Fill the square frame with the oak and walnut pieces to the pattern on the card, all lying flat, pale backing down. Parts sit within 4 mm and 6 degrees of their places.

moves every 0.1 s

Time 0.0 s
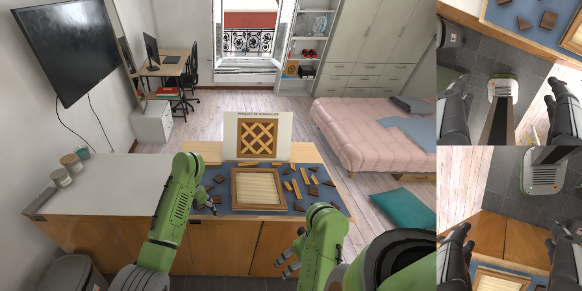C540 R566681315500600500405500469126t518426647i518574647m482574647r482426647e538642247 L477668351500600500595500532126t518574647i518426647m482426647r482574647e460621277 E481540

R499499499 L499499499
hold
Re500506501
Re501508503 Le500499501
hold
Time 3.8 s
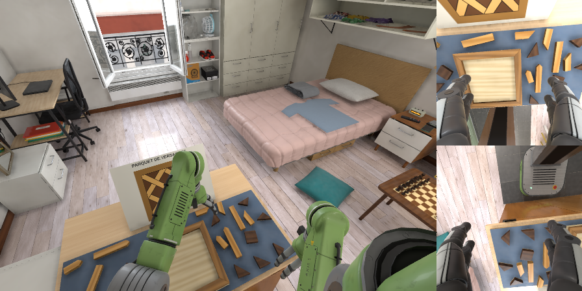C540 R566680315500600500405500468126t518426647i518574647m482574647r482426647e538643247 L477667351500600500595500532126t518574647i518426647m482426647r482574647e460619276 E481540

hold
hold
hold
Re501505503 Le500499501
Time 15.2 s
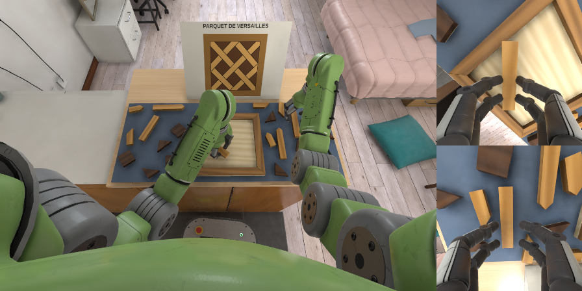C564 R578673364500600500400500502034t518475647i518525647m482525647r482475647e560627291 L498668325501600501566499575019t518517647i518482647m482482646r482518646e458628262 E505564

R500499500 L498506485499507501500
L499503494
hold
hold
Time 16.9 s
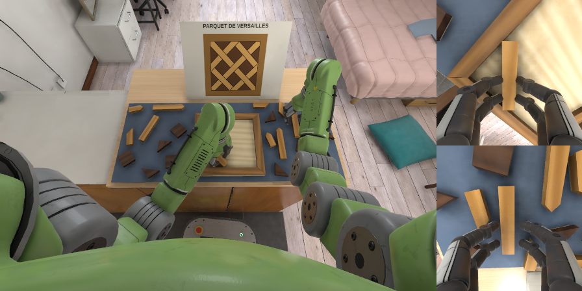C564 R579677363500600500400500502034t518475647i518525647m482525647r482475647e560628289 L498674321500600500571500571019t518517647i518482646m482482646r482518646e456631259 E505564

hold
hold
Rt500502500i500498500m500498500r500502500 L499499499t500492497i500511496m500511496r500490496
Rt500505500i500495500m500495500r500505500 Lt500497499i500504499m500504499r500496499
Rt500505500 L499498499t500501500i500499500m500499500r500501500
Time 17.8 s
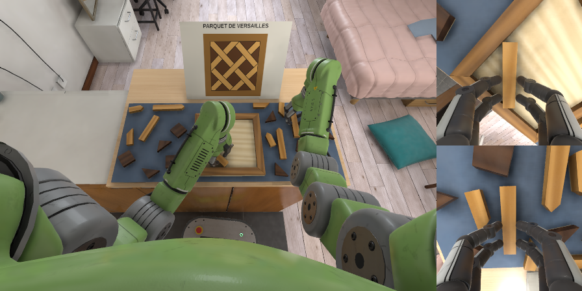C564 R579677363500600500400500502021t518482647i518519647m482519647r482481647e560628289 L498671321500600500570500571025t518520647i518479647m482480647r482520647e456629259 E505564

R499498499t500504498i500494498m500494498r500506498 L481487507500486500500t500505500
R499492499t500508497i500489496m500489496r500511496e500499502 L470492514500476500500e496494501
R497483499500499500500t500511495i500485494m500485494r500514494e500496504 L460497518500468500500r500502500
R489477498500496500500t500510496m500486495r500513495e497495502 L452500521500463500500
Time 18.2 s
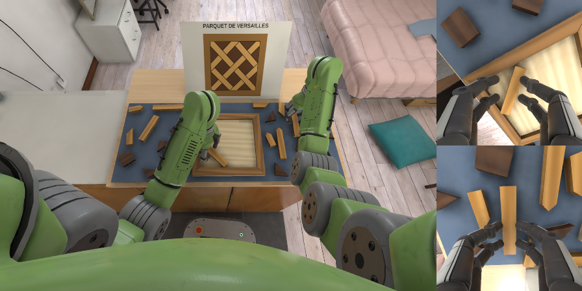C564 R578674363500600500400500502020t518483647i518518647m482518647r482482646e560628290 L486668326501600500544500590034t518525647i518475647m482475647r482524647e454628259 E505564

R477477495500491500500 L449500524500460501500
R462484492500486500500t500509497 L448500526500459501500
R450492491500481500500e489503497 L448500527500458501500e495499519
R441497489499477500500 L448499525501458501500
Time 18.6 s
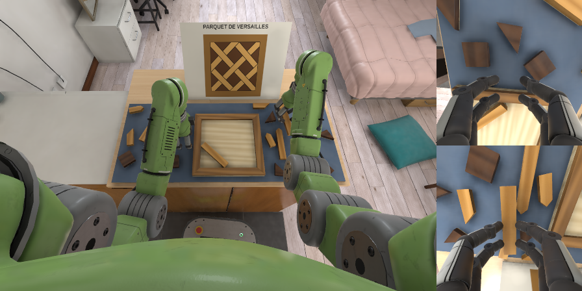C564 R564668361500600501402500483019t518483646i518518646m482518646r482483646e554629288 L465669337501600499486501599034t518525647i518475647m482475647r482525647e452629265 E505564

R437498488499476500500 L447499521501459501500
R435499488500475501500 L447500520500459501500
R436499488500475501500 L448500522500459501500
R441500489500477500500 L453503522501461501500
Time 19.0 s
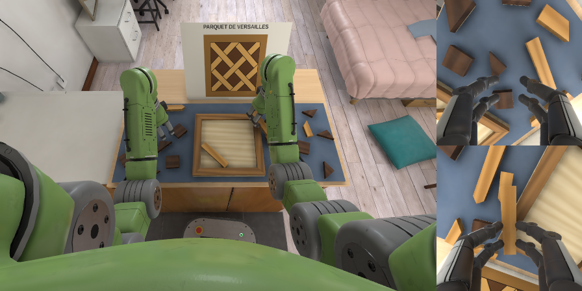C564 R537668356500600501414500449019t518483646i518518646m482518646r482483646e544631284 L443669347501600499432501573034t518525647i518475647m482475647r482525647e448629274 E505564

R448500490499480500500 L459507519501466501500
R460503492499485501500 L468508515500474501500
R474506494500490501500 L479508510500483501500
R488505496500495501500 L491505504501491501500
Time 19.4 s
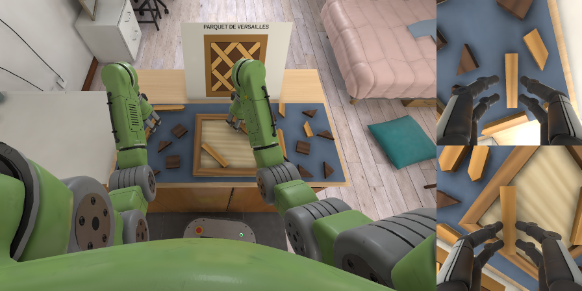C564 R520670353501600500428500430019t518483646i518518646m482518646r482483646e538631282 L429673354501600499409501541034t518525647i518475647m482475647r482525647e444630281 E505564

R497500498 L498501500
L501498499
hold
hold
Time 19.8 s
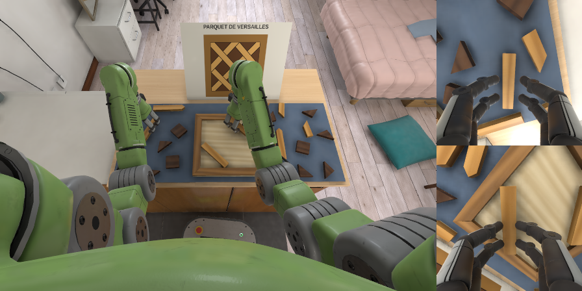C564 R518670353500600500429500429019t518483646i518518646m482518646r482483646e537631282 L428673354500600500408500539034t518525647i518475647m482475647r482525647e443631281 E505564

hold
R501500499 L502500499
L502500499
R502499499
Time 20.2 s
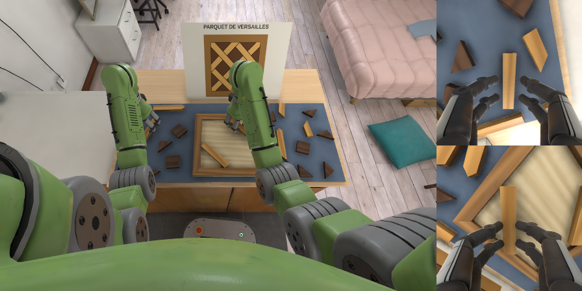C564 R518670353500600500429500429019t518483646i518518646m482518646r482483646e537631282 L428674354500600500408500539034t518525647i518475647m482475647r482525647e444631281 E505564

hold
L501499499
hold
R500500499 L501500500
R501502499 L501502500
R501504500 L501504499
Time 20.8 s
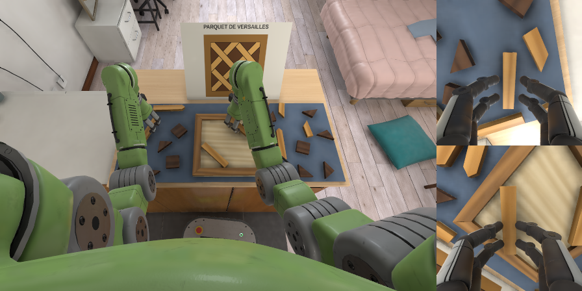C564 R519671353500600500429500429019t518483646i518518646m482518646r482483646e538631282 L428674355500600500408500539034t518525647i518475647m482475647r482525647e444631281 E505564

R501504500 L501505499
R501503499 L501505500
R501503499 L501505499
R501503499 L501504499
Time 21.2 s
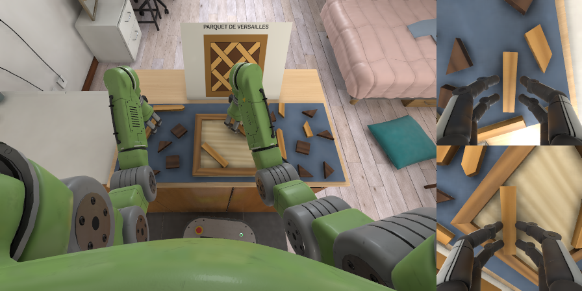C564 R519673353500600500429500429019t518483646i518518646m482518646r482483646e538632282 L429677355500600500408500539034t518525647i518475647m482475647r482525647e444632281 E505564

R501504499 L500504499
R501504499 L500505499
R501504499
R501503499
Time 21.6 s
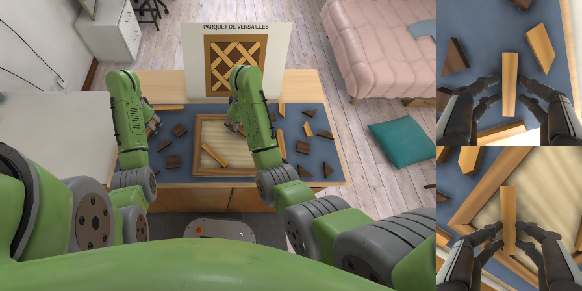C564 R519675354500600500429500429019t518483646i518518646m482518646r482483646e538632282 L428679355500600500408500539034t518525647i518475647m482475647r482525647e444633281 E505564

L501499499
hold
hold
Rt500508497i500488495m500488495r500511496 Lt500498500i500502500m500502500r500499500
Rt500504498i500494498m500494498r500505498 Lt500494500i500506500m500506500r500495500
